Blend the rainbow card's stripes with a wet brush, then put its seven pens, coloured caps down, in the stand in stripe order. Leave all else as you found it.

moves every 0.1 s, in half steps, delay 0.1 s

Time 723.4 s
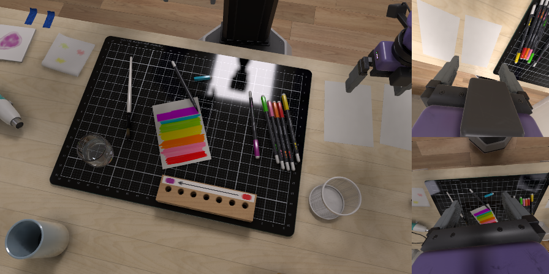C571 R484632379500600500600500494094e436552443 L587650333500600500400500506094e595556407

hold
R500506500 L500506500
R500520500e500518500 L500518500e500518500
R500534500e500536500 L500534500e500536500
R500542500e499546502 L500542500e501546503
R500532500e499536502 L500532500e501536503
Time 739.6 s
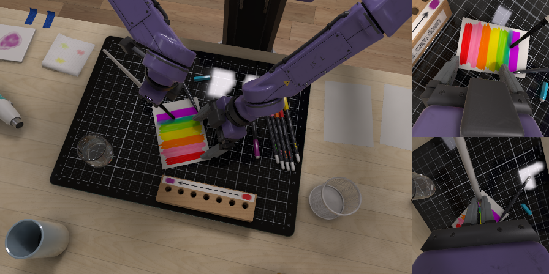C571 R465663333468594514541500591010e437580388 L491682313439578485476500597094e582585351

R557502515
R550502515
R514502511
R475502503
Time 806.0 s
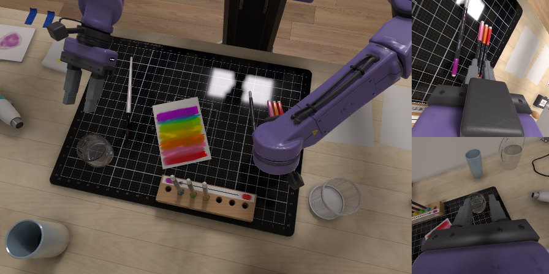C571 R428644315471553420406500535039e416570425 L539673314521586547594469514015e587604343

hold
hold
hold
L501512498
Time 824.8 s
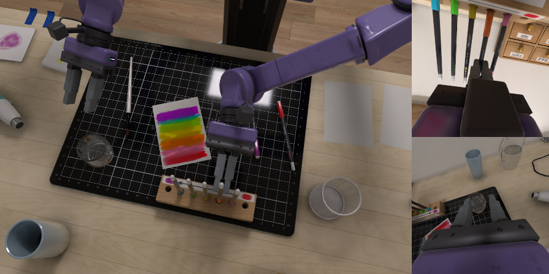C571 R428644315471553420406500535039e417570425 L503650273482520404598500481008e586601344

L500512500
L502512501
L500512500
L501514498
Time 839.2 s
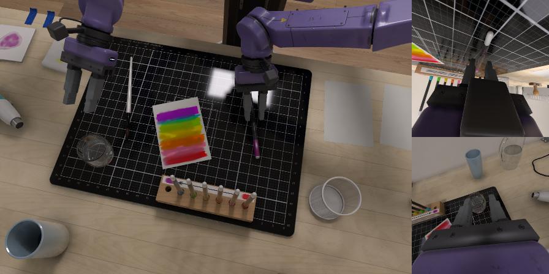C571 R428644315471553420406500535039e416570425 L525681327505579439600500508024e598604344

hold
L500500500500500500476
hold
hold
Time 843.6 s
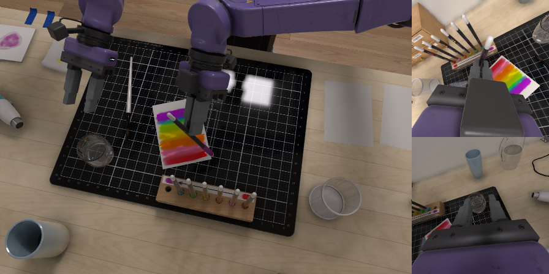C571 R428644315471553420406500535039e416570425 L487644301481566427424538554008e579595346

L470488473502468534500
L470490473502468534500
L469492470500470533500
L473494468501468532500
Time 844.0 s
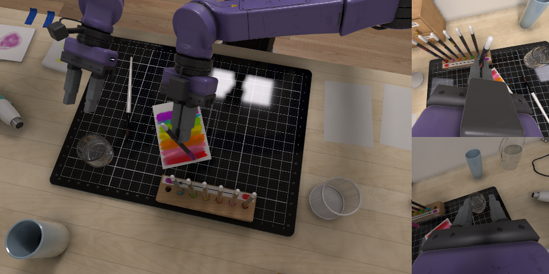C571 R428644315471553420406500535039e417570425 L480642296483563424408517534008e573597347

L473496464501470532500
L475504446503476525500e463524502
L475512432501486517500e462536499
L482524431e468538498
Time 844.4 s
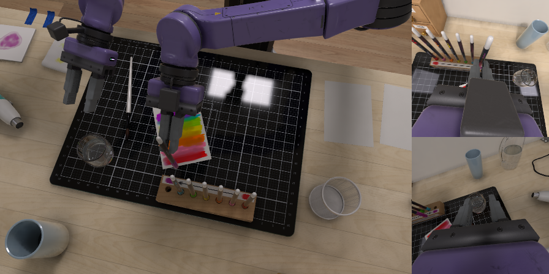C571 R428644315471553420406500535039e417570425 L476642289485561422402502520008e565601347

L488530449498498503500e477532499
L494524472
hold
L501502498
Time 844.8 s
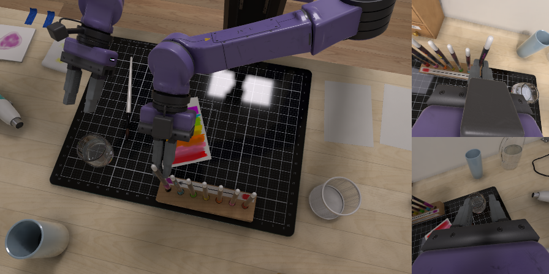C571 R428644315471553421406500535039e417570425 L474646280486560421402500518008e562605347

hold
hold
hold
L500504500
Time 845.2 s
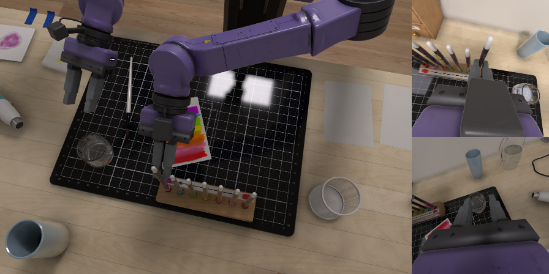C571 R428644315471553420406500535039e416570425 L474646280485560421402500518008e562605347

L500508500501500498500
L500512500
L500512500
L500512500
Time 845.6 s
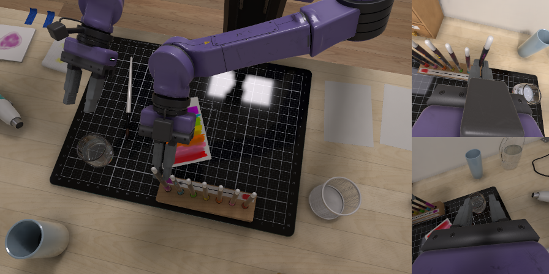C571 R428644315471553420406500535039e416570425 L474648280486561422402500518008e562606347

L500512500
L500512500
L500512500
L502514501
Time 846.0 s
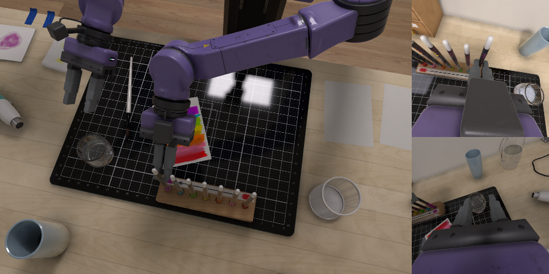C571 R428644315471553420406500535039e416570425 L474650280486561422402500518008e562606347

L503514499
L502514501500500500500
L502512501
L500514500
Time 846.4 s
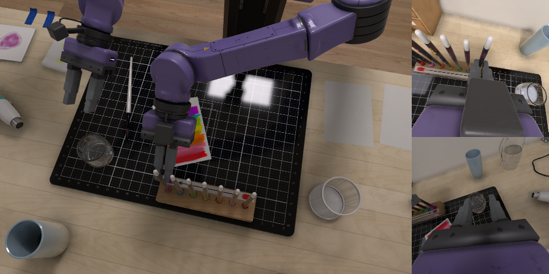C571 R428644315471553420406500535039e416570425 L474652280485561422402500518008e562607347

L500514500
L500514500
L500510500
L500506500
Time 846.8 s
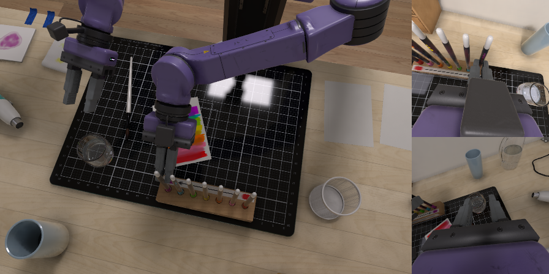C571 R428644315471553420406500535039e416570425 L474655280486561422402500518008e561608347

hold
hold
L502500501
hold
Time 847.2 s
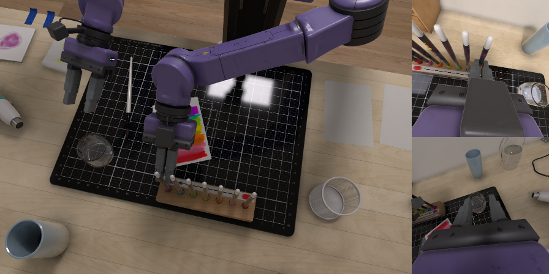C571 R428644315471553420406500535039e416570425 L474655280486561422402500518008e561608347

hold
L501500498500500500515
L501500498500500500511
L500500500
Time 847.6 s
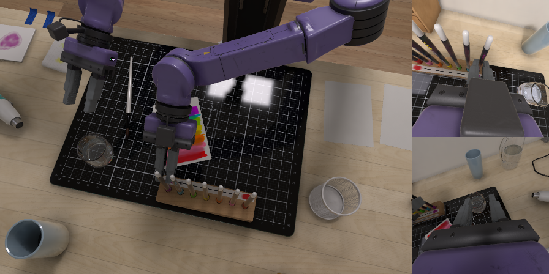C571 R428644315471553420406500535039e416570425 L474655280485561422402500518023e561608347

hold
L501498506
L505498522e512500496
L509498541
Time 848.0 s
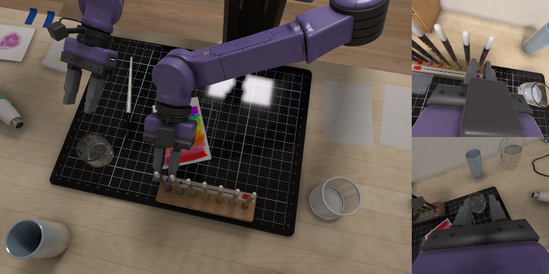C571 R428644315471553420406500535039e416570425 L474655280485561422402500518019e562608347

L513494568
L517488585506500499500
L517484587517500496500e524470499
L516480579530500493500e519478500
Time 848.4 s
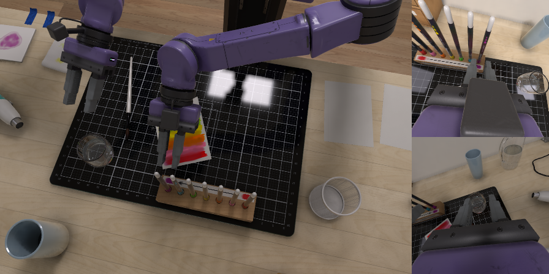C571 R428644315471553420406500535039e417570425 L477654293485562423402500519019e567603346

L513476568539498492500e509478504
L513474565541498491518e508478505
L512472563541500491500e506478506
L511470560539500492531e501482506
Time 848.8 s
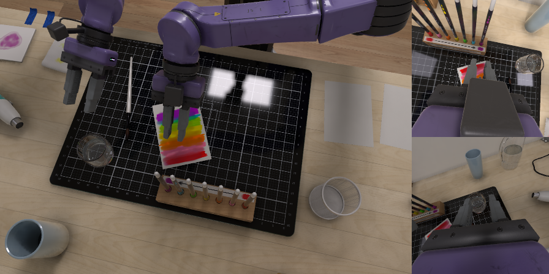C571 R428644315471553420406500535039e416570425 L479650305488578438402500518034e569599347

L511474550533500493500
L507478540525500495500
L504488524517500496500
hold
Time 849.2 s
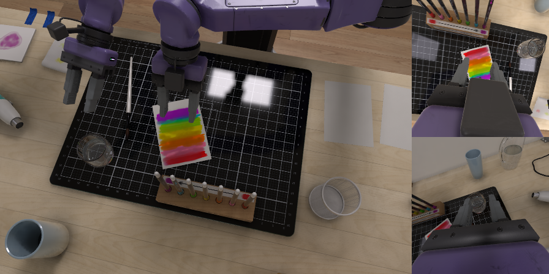C571 R428644315471553420406500535039e416570425 L481645314491588454402500519050e569597348

hold
hold
hold
hold
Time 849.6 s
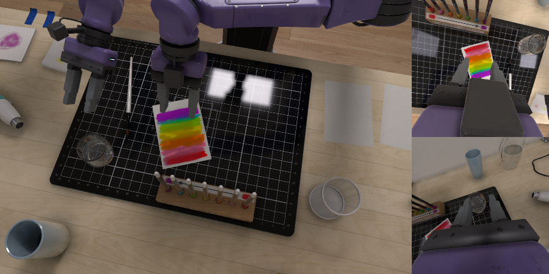C571 R428644315471553420406500535039e416570425 L481645314492589456402500518050e569597348

hold
hold
hold
hold
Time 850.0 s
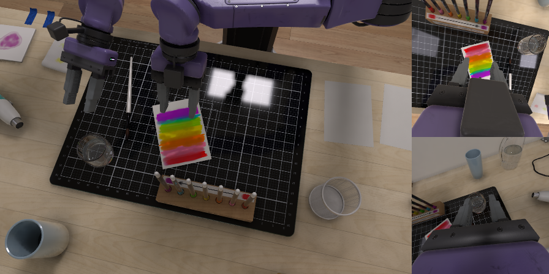C571 R428644315471553420406500535039e416570425 L481645314492589456402500518050e569597348

hold
hold
hold
hold
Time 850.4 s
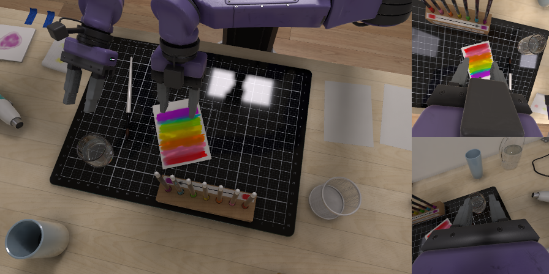C571 R428644315471553420406500535039e416570425 L481645314492589456402500518050e569597348

hold
hold
hold
hold
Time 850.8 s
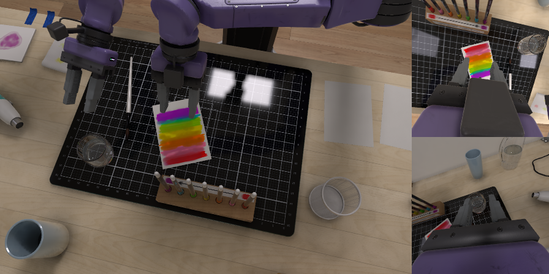C571 R428644315471553420406500535039e416570425 L481645314492589456402500518050e569597348

done
